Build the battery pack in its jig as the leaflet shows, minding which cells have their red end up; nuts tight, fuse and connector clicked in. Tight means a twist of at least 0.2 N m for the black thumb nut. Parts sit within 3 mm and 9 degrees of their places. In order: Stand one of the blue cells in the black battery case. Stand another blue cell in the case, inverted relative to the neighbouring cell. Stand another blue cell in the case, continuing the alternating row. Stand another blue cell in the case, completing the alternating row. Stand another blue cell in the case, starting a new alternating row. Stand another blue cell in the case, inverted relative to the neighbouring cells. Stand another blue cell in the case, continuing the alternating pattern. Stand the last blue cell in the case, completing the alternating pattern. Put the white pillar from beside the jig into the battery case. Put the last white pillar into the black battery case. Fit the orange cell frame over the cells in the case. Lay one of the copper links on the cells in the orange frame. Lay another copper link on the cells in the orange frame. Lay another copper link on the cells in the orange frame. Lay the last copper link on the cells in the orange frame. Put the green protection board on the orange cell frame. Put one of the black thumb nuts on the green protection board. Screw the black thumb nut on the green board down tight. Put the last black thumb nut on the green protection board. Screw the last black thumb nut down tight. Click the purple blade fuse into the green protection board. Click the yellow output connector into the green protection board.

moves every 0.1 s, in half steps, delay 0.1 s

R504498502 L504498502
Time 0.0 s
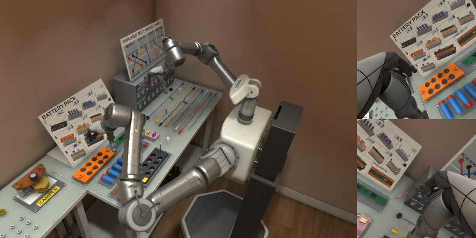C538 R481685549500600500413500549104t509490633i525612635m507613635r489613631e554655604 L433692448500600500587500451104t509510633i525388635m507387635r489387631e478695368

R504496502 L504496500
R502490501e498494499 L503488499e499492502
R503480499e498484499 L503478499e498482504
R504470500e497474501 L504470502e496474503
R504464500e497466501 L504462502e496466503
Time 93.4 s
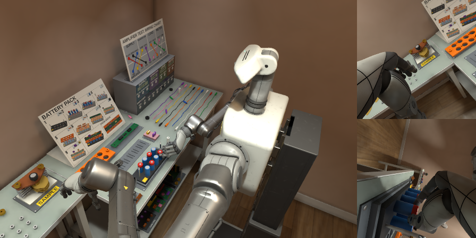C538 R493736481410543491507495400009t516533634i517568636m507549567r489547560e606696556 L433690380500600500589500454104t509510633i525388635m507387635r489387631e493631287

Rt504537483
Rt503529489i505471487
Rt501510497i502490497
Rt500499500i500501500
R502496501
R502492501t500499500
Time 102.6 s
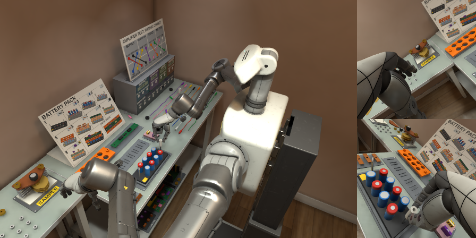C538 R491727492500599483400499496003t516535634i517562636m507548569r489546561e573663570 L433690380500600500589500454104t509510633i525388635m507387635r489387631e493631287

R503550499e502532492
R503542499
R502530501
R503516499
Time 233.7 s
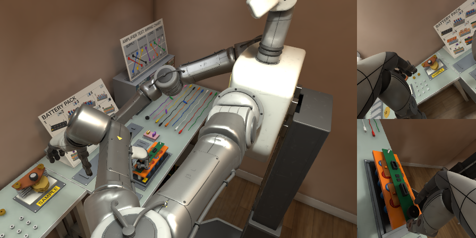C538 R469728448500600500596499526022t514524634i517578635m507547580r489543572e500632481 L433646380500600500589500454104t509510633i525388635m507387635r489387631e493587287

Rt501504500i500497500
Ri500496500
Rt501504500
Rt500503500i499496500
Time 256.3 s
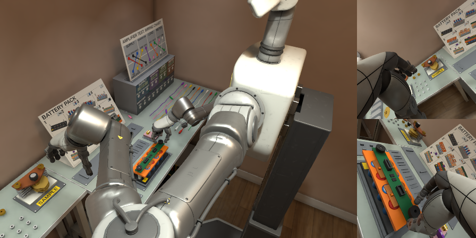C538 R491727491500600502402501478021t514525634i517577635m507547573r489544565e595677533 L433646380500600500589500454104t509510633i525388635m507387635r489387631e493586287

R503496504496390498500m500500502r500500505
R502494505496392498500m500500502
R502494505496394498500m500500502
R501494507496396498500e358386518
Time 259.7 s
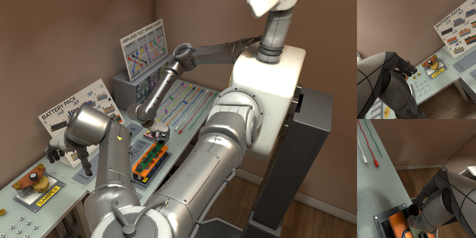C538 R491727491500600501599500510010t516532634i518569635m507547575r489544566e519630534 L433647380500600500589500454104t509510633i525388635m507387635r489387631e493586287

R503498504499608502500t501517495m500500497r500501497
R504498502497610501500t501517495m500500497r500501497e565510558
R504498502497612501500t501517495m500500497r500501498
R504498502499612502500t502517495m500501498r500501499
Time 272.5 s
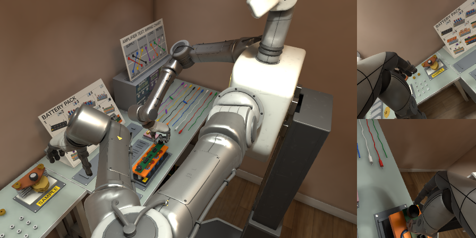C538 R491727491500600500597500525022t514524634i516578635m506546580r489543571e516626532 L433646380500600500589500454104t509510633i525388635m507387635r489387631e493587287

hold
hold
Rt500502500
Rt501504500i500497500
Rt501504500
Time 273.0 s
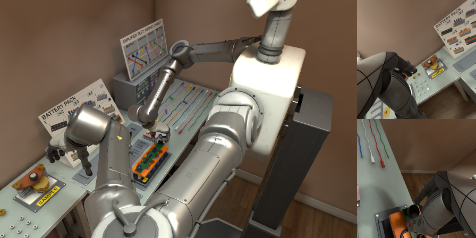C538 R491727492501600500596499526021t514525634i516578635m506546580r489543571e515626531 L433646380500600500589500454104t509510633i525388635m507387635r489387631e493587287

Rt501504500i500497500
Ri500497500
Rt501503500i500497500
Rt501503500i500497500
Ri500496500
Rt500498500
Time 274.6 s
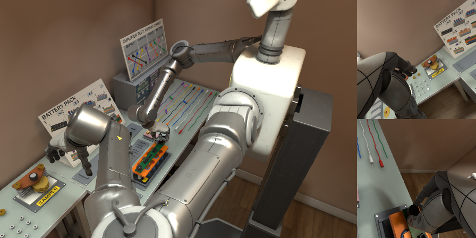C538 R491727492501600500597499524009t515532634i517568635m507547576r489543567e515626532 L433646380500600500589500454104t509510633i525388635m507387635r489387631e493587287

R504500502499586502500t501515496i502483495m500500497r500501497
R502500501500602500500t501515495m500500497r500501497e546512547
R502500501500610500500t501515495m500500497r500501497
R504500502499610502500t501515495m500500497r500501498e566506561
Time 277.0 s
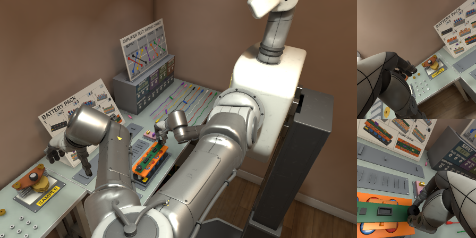C538 R491727492500600499446500584010t516532634i516568635m507549567r489547560e589693497 L433647379500600500589500454104t509510633i525388635m507387635r489387631e493586287

R503498499t500516495
Rt500516495
Rt500516495
Rt500508498i502492498
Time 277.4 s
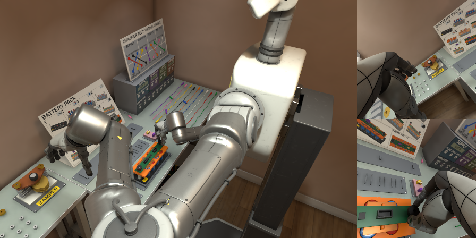C538 R491727492500600500449500586010t516532634i516568635m507549567r489547560e587693495 L433646380500600500589500454104t509510633i525388635m507387635r489387631e493586287

R501498498500496500500t500499500i500499500
R503498499500482500500i500501500
R503498499500462500500t500499500e518488551
R503498499500436500500t500499500 Le496504503
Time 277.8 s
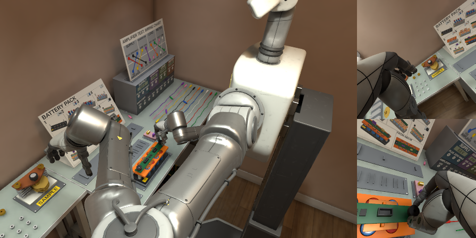C538 R491727491500600501442500581013t515531634i516570636m507549567r489547560e588693496 L433646380500600500589500454104t509510633i525388635m507387635r489387631e493586287

R502498501499410502500i500500499
R504498502497396501500t499495500i500504500m500500501e528442645
R504496502497390501500t499493500i500508500m500500502r500498505
R502494501497388501500m500498508r500497507
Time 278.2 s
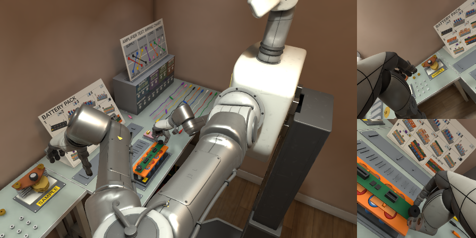C538 R491727491500600501408500538016t515528634i516572635m507549568r489547560e594685519 L433646380500600500589500454104t509510633i525388635m507387635r489387631e493587287

R502494501498388499500t500498500i500503500m500498508r500497507
R503496499496388498500m500499508r500499505e427364636
R502496501496388498500i500499500m500500505r500500504
R503496504496396500500
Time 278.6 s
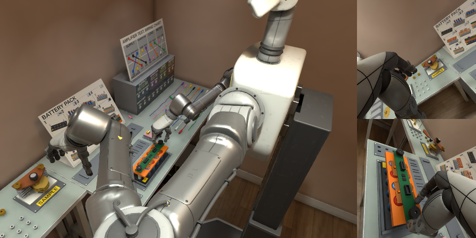C538 R491727491500600502414501449022t514524634i516578636m507546578r489543569e586663548 L433646380500600500589500454104t509510633i525388635m507387635r489387631e493587287

R502494505496408498500
R502494505496416498500
R501496507499420497500e359380498
R500496504501420498500e400444478
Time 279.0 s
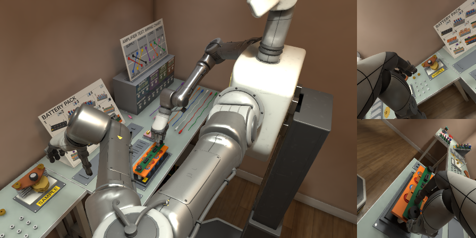C538 R492727491499600501457501410022t514524634i516578636m507546579r489544571e560632562 L433646380500600500589500454104t509510633i525388635m507387635r489387631e493587287

R501494498499416497500e433500468
R504494497497404496500
R504496497499392497500
R499496497499388497500e412508435
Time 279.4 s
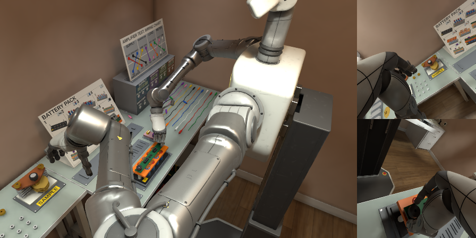C538 R492727492499600501518501402022t514524634i516578636m507546579r489544571e544627557 L433647380500600500589500454104t509510633i525388635m507387635r489387631e493588287

R499498497502388496500
R499498497502388496500
R503500499503388499500e422498427
R503498499503388499500
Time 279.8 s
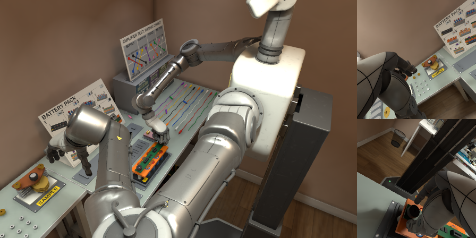C538 R491727492500600499584500445022t514524634i516578636m507546579r489544571e527629544 L432647380500600500589500454104t509510633i525388635m507387635r489387631e493588287

R503498499503394499500
R503500499503418499500e458492453
R502500501503446499500
R502498501502472501500
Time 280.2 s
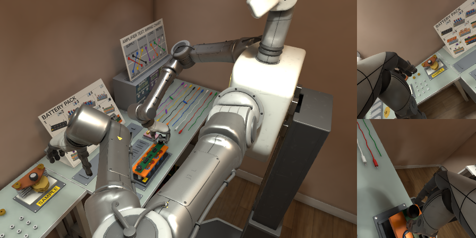C538 R491727492500600500598500519022t514524634i516578636m507546579r489544571e517627533 L433647380500600500589500454104t509510633i525388635m507387635r489387631e493588287

hold
hold
hold
R502498501t500501500i500498500
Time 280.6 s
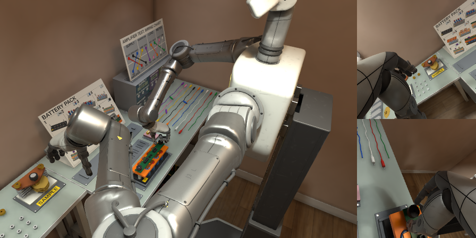C538 R491727492500600500596500526022t514524634i516578636m507546579r489544571e515626531 L433646380500600500589500454104t509510633i525388635m507387635r489387631e493587287

Rt501504500i500495500
Ri500495500
Rt501504500i500495500
Rt501503501i500495500
Rt501503501i500494500
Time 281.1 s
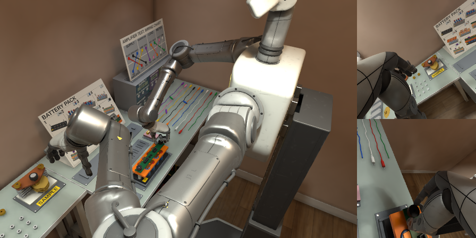C538 R491727492500600501596500526016t515528634i517573636m507546579r489544571e515626531 L433647380500600500589500454104t509510633i525388635m507387635r489387631e493588287

Rt501504500i500494500
Rt500502499i500497499
Rt501508498i501491497m500500499r500500499
Rt501515496i502485495m500500497r500500497
R502498501500506500500t502518495i503482494m500500496
R502498501500530500500t501518495r500500497
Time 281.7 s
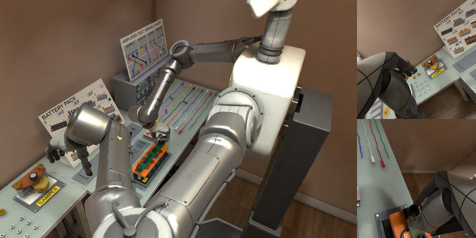C538 R491727492500600500596500526011t515531634i516569635m507547578r489544570e515626531 L433646380500600500589500454104t509510633i525388635m507387635r489387631e493588287

R502498501500558500500t501517495m500500497r500500497
R502498501499584502500t501517495m500500497r500500497e534510536
R502498501499602502500t501517495m500500497r500500497
R504498502497610501500t501517495m500500497r500501497e557510557
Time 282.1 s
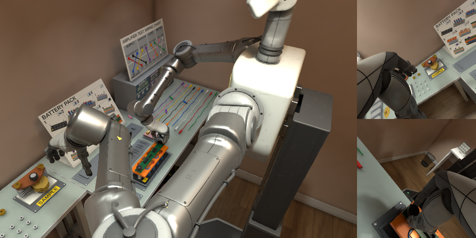C538 R491727491500600501598500479010t515531634i517568635m507547574r489544565e519627536 L433646380500600500589500454104t509510633i525388635m507387635r489387631e493588287

R504498502497610501500t501517495m500500497r500501497
R504498502499612502500t501517495m500500497r500501497
R504498502499612502500t501517495m500501497r500501498e579500563
R504498502497612501500t501517495r500501499
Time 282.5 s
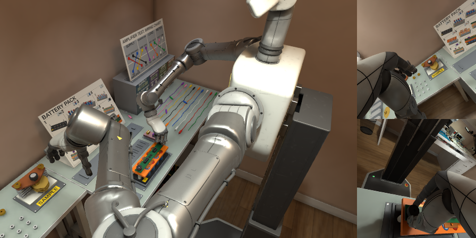C538 R491727491500600501553501415010t515531634i517568635m507547570r489545561e533629549 L433647380500600500589500454104t509510633i525388635m507387635r489387631e493588287

R505500503497610501500t501517495m500501499r500502499
R505500503499602502500t501517495m500501499
R506500501499594502500t501517495e587526531
R505498498496590503500t501516495e617576515
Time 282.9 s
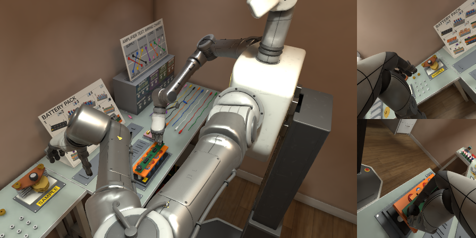C538 R491727492501600502479502402011t515532634i517568635m507549568r489547560e549627559 L433646380500600500589500454104t509510633i525388635m507387635r489387631e493588287

R506498496496590503500t501517495
R506498496498594504500t501517495
R506498496500602504500t501518495
R504498495503610504500t501518495
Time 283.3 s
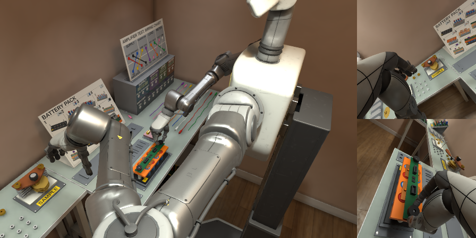C538 R491727492502600500423501436011t515531634i517568635m507549567r489547560e574647558 L433646380500600500589500454104t509510633i525388635m507387635r489387631e493587287

R504498497503614504500t501517495
R503498499503612504500t501517495
R503498499501612503500t501517495
R503498499502614501500t501517495e503592339
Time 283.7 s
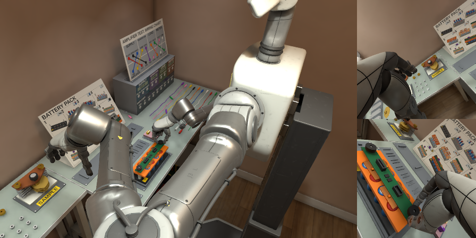C538 R491727492501600500401501511011t515531634i517568635m507549567r489547560e594676534 L433646380500600500589500454104t509510633i525388635m507387635r489387631e493587287

R503498499504614502500t501517495
R504498497504604502500t501517495e461550356
R504498497503580499500t501517495e456526407
R503498499503552499500t501517495
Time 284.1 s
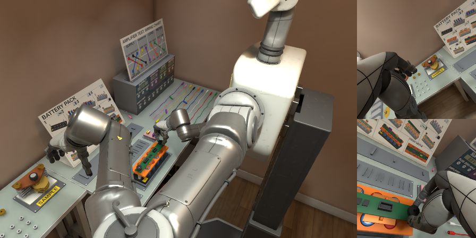C538 R491728492500600499436500577010t516532634i517568635m507549567r489547560e592691502 L433646380500600500589500454104t509510633i525388635m507387635r489387631e493587287

R503498499503526499500t501516495
Rt501516495
Rt500513497i502486496
Rt500511497i502487496
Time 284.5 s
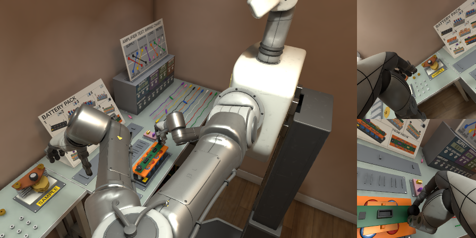C538 R491728492500600500450500586011t515532634i517568635m507549567r489547560e587693495 L433646380500600500589500454104t509510633i525388635m507387635r489387631e493587287

R503498499500498500500t500506498i501493498
R503498499499496502500t500502500i500498500
R502498501499488502500t500500499i500500499e503496521
R502498501500470500500t500499500i500500499
R502498501500446500500
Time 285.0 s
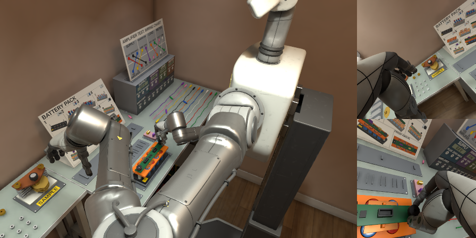C538 R491727492500600500448500585012t515531634i517570636m507549567r489547560e588693497 L433646380500600500589500454104t509510633i525388635m507387635r489387631e493587287

R503496499500418500500t500499500i500500501e532464609
R504496500498398499500t499497500i500503500
R504496502497390501500t499494500i500506500m500499505r500498504e514424654
R502496501497388501500t499496500m500498508r500497507
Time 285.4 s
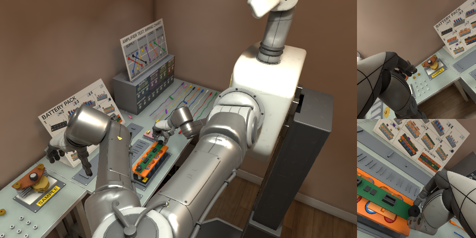C538 R491727491501600502410500544015t515529634i517572636m507549567r489547560e594686517 L433646380500600500589500454104t509510633i525388635m507387635r489387631e493587287

R502496501497388501500m500498508r500497507
R502496501496388498500t500499500m500500506r500499506
R502496501496388498500m499500504r500500504
R503494504496394498500
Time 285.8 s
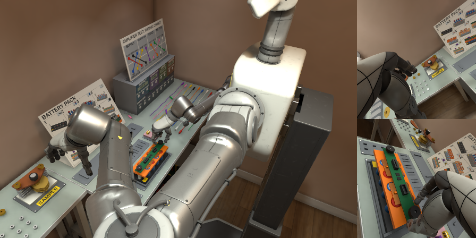C538 R491727491500600502407501464021t514525634i516577635m507547577r489543568e587665547 L433646380500600500589500454104t509510633i525388635m507387635r489387631e493587287

R503494504496404500500m500500502
R502496505496414498500r500500501
R501496507499420497500
R499494506499422497500e377410483
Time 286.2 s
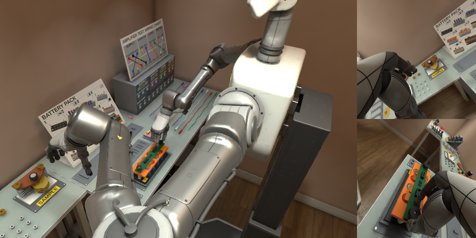C538 R492727491499600501453500412022t514524634i517577635m507547580r489544571e562635562 L433646380500600500589500454104t509510633i525388635m507387635r489387631e493587287

R499494502499420497500e425480470
R502494496499410497500
R505496498499398497500
R504496497499390497500
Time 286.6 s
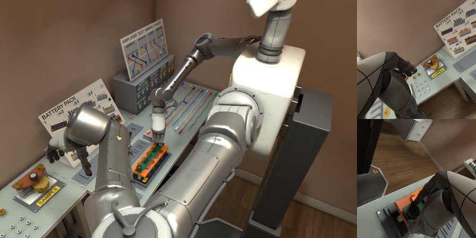C538 R491727492499600501502501400022t514524634i517577635m507547580r489544571e544626557 L432647380500600500589500454104t509510633i525388635m507387635r489387631e493587287

R502498496502388496500e412508430
R499498497502388496500
R501500498501388498500e420496428
R503500499503388499500
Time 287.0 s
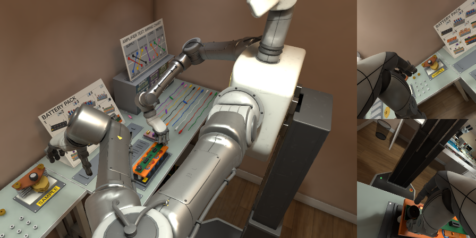C538 R491727492499600500579500439022t514524634i517577635m507547580r489544571e528628545 L432647380500600500589500454104t509510633i525388635m507387635r489387631e493587287

R502498501503390499500
R502498501503408499500e456490450
R503498499503434499500
R502498501502462501500
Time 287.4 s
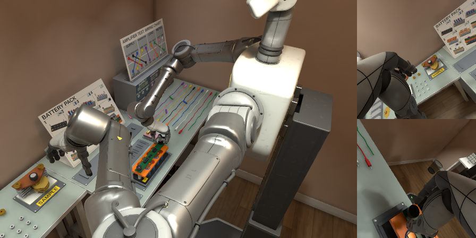C538 R492727491500600499600500510022t514524634i517577635m507547580r489544571e517626533 L433646380500600500589500454104t509510633i525388635m507387635r489387631e493587287

hold
hold
hold
hold
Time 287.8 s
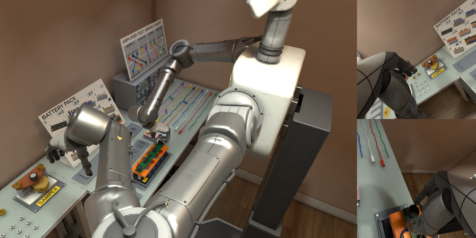C538 R491727491500600500597500526022t514524634i517577635m507547580r489544571e515625531 L433646380500600500589500454104t509510633i525388635m507387635r489387631e493587287

Rt500502500i499498500
Rt501504500i500495500
Ri500495500
Rt501504500i500495500
Ri500495500
